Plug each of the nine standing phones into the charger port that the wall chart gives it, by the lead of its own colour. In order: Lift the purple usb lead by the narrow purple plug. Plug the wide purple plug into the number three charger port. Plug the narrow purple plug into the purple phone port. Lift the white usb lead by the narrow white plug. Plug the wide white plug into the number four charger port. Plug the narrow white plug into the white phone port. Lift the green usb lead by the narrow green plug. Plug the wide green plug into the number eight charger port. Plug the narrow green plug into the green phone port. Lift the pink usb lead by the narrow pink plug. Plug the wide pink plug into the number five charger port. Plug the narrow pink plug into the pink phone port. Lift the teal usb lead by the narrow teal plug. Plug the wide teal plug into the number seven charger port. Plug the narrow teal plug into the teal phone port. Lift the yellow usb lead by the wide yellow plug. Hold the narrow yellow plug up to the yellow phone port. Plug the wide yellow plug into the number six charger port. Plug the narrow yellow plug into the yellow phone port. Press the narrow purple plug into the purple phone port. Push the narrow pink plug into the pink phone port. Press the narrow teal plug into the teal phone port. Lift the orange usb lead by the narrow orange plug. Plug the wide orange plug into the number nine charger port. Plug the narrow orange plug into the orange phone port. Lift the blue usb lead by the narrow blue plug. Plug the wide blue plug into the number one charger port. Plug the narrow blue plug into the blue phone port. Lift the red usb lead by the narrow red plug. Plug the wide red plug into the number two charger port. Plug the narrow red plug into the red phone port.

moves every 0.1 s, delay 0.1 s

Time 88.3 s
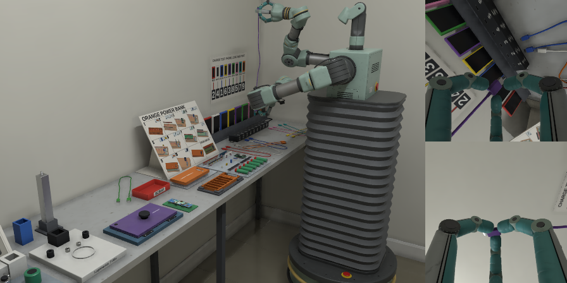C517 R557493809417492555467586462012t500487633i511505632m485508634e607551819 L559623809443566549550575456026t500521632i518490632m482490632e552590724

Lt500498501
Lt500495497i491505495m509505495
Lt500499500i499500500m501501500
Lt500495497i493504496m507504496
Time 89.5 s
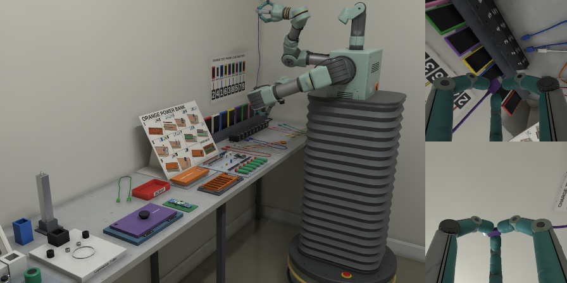C517 R557492809417492555467586462012t500487633i511505632m485508634e607551819 L559623809443566548550575456022t500519633i516490632m483491633e552590724

hold
hold
hold
L499499501
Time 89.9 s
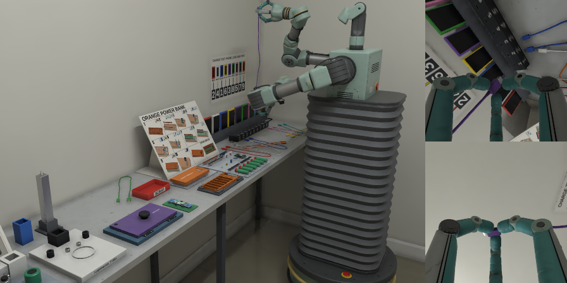C517 R557492809417492555467586462012t500487633i511505632m485508634e607551819 L559623809443566548550575456022t500519633i516490632m483491633e552590724

L498499503
hold
L500498501
hold
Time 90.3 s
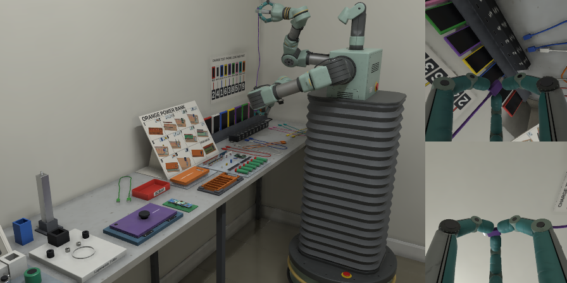C517 R557493809417492555467586462012t500487633i511505632m485508634e607551819 L558623810443566548550575456022t500519633i516490632m483491633e552590724

Lt500496500i497502501m504502500
Lt500495500m505502500
Lt500495500i496502501m505502500
Lt500496500i500500499m500500499
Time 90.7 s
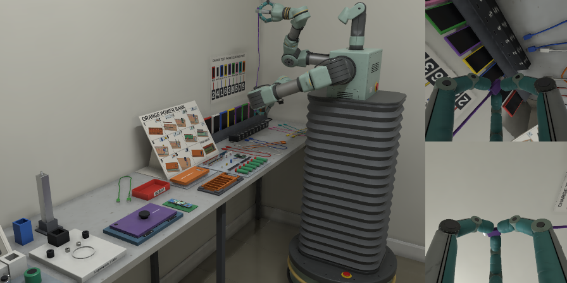C517 R557492809417492555467586462012t500487633i511505632m485508634e607551819 L558623810443566548550575456016t500514633i515492634m486492634e552590724

Lt500496500m500499499
Lt500496500
Lt500496500
Lt500495500
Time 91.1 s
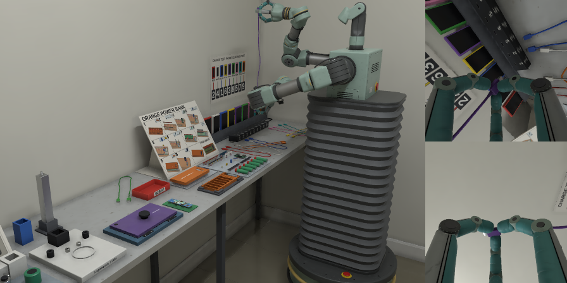C517 R557492809417492555467586462012t500487633i511505632m485508634e607551819 L558623810443566548550575456014t500510633i516491633m485492633e552590724

Lt500495500
Lt500497500
Lt500495495i491505494m510506493
Lt500490490i482510486m518511485
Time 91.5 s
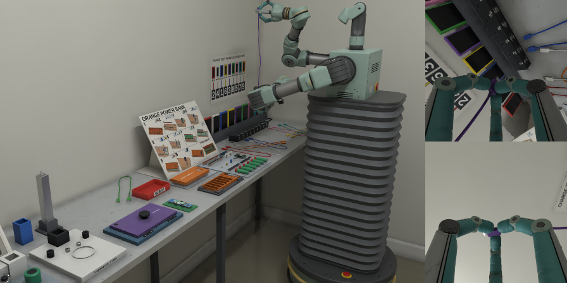C517 R557492809417492555467586462012t500487633i511505632m485508634e607551819 L558623810443566548550575456010t500506633i515491632m486492633e552590724

Lt500485486i477513480m523513479
hold
hold
Lt500492494i487507492m513507491
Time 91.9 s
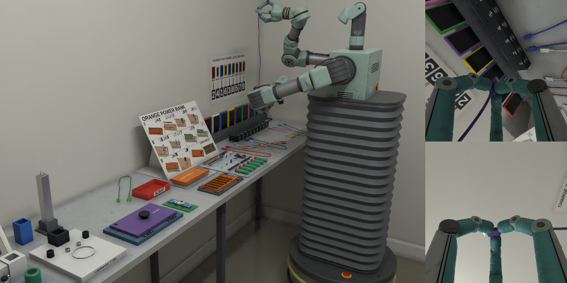C517 R557492809417492555467586462012t500487633i511505632m485508634e607551819 L558623810443566548550575456010t500506632i515492632m486493632e552590724

Lt500500499i499500500m501500500
Lt500502500i501499500m499499500
Lt500503500i503498500m497498500
Lt500505501i504498500m496498500
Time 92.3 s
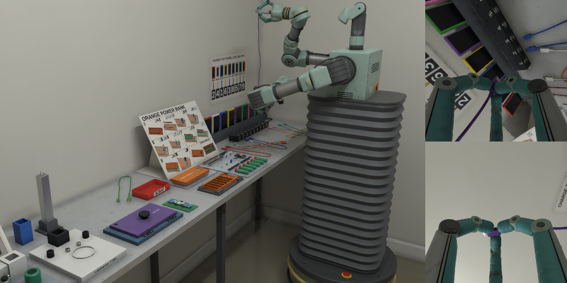C517 R557492809417492555467586462012t500487633i511505632m485508634e607551819 L558623810443566548550575456012t500508632i516492632m485492633e552590724

Lt500512500i507496500m493496500
Lt500517501i509494500m491495500
Lt500514500i506496500m494496500
Li501499500m498498500
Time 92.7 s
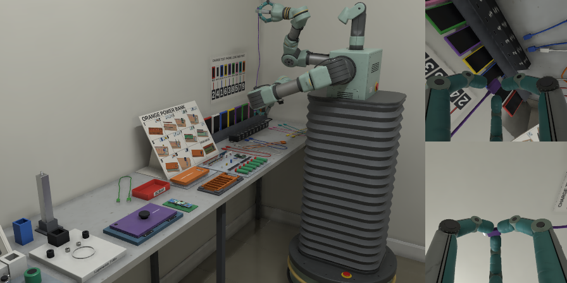C517 R557492809417492555467586462012t500487633i511505632m485508634e607551819 L558623810443566548550575456035t500523633i524487632m477487632e552590724

hold
hold
hold
hold
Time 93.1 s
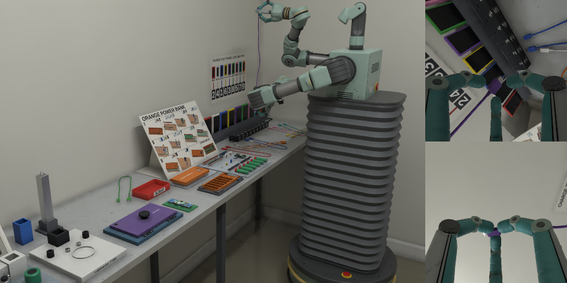C517 R557492809417492555467586462012t500487633i511505632m485508634e607551819 L558623810443566548550575456036t500526632i523487632m477487632e552590724

hold
hold
hold
hold
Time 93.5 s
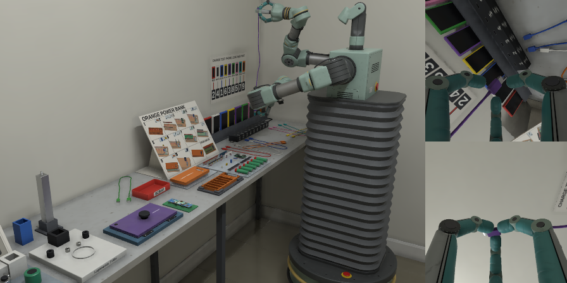C517 R557492809417492555467586462012t500487633i511505632m485508634e607551819 L558623810443566548550575456036t500526632i523487632m478487632e552590724

hold
hold
hold
hold
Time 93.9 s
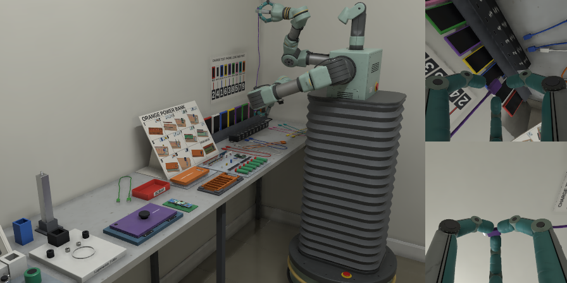C517 R557492809417492555467586462012t500487633i511505632m485508634e607551819 L558623810443566548550575456036t500526632i523487632m478487632e552590724

hold
hold
hold
hold
L502499501501497503500t500497500i498501500m502501500
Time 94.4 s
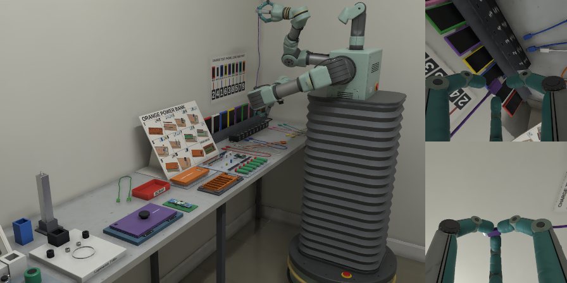C517 R557492809417492555467586462012t500487633i511505632m485508634e607551819 L558623810443566548550575456036t500526632i523487632m478487632e552590724

L503499501502494506500t500496499i496502499m504503498
L504499501502494505500t500497500i498501500m503502500
Lt500496500i496502500m504502500
Li497502501m503502501
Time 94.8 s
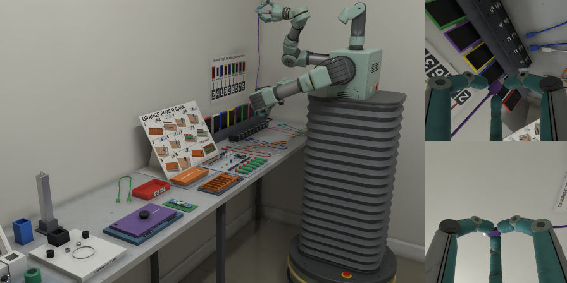C517 R557492809417492555467586462012t500487633i511505632m485508634e607551819 L558623810437562546548578461029t500522632i520489632m481489632e555593727

Li496502501m503502501
Lt500498498i495503497m505503497
Lt500490494i486508490m514508490
Lt500499499i497502498m503502498
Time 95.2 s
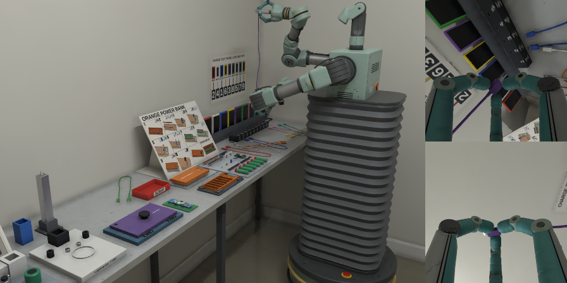C517 R557492809417492555467586462012t500487633i511505632m485508634e607551819 L558623810437562546548578461017t500518630i515492630m486493630e555593727

Lt500496498i492504496m508504496
Lt500504504i502496503m498496503
Li502496503m497495503
Li503495503m497495503
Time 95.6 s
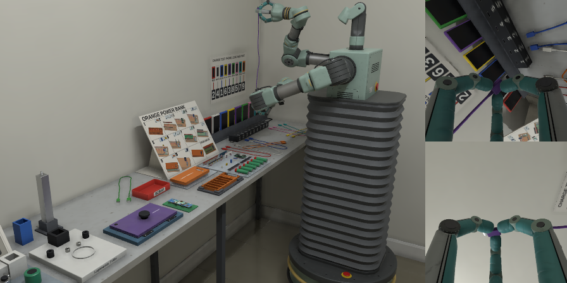C517 R557492809417492555467586462012t500487633i511505632m485508634e607551819 L558623810437562546548578461019t500517632i515492632m485492632e555593727

Li502497502m498496502
Li501500500m499500500
Li500501500m500501500
Lm501502499
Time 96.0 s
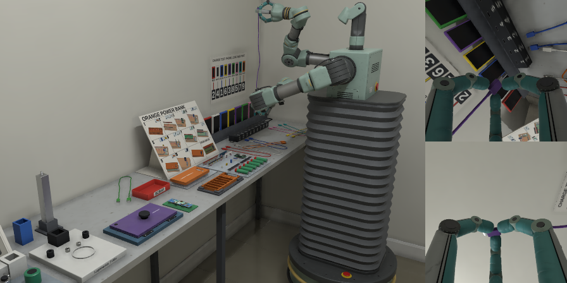C517 R557492809417492555467586462012t500487633i511505632m485508634e607551819 L558623810437562546548578461023t500519633i517490633m483490633e555593727

hold
hold
hold
hold
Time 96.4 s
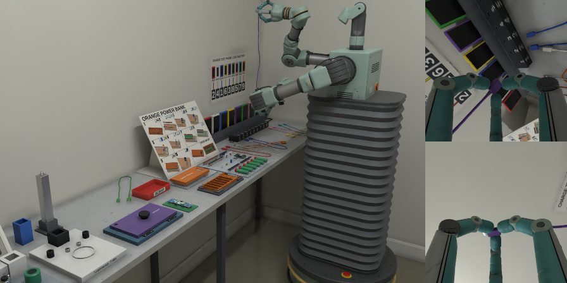C517 R557492809417492555467586462012t500487633i511505632m485508634e607551819 L558623810437562546548578461022t500519633i517490633m484491633e555593727

L499499501
L498499502
hold
hold
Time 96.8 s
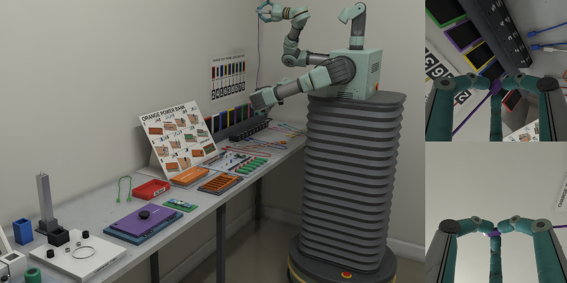C517 R557492809417492555467586462012t500487633i511505632m485508634e607551819 L558623811437562546549578461021t500519633i517490633m484491633e555592727

hold
Lt500496500i496502500m504502500
Lt500495500i495503500
Lm504502500
